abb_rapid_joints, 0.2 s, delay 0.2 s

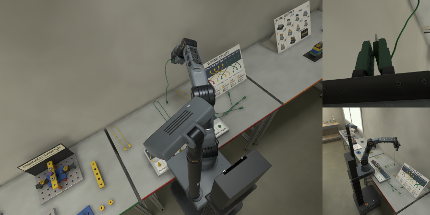R joints 27 14 79 27 62 -97, 565 -169 455, 56 17 -81, -76 50 -41, 12. Torso joints 581. Base. Camera -250 318 1287, 55 -22 -81, -53 -84 -13
MoveAbsJ [26.7,13.9,79.3,27.2,62.3,-96.7], vmax, fine, tool0;
g_MoveTo 11.8;
Set_torso [581.4];
Set_base [0.0,0.0,0.0];

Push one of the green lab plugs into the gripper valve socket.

MoveAbsJ [34.0,9.5,102.5,35.2,56.0,-108.6], vmax, fine, tool0;
g_MoveTo 0.0;
